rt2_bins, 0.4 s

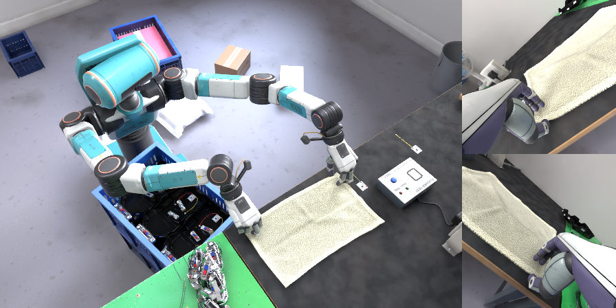R 787 107 765, 4 4 -100, 100 4 4, 27, tips 15 27 121, 24 69 123, 7 70 122, -8 31 78, -18 32 70. L 806 436 765, 2 0 -100, -100 0 -2, 25, tips 15 -29 121, 24 -69 123, 6 -69 122, -8 -31 77, -18 -32 69. Camera 1191 -187 1819, -51 30 -81, 55 83 -4

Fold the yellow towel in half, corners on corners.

0 130 128 128 128 127 128 206 128 132 128 128 125 128 128 124 128 128 128 128 128 128 128 131 128 128 128 127 128 255 130 112 123 127 137 127 128 137 126 128 129 124 130 129 124
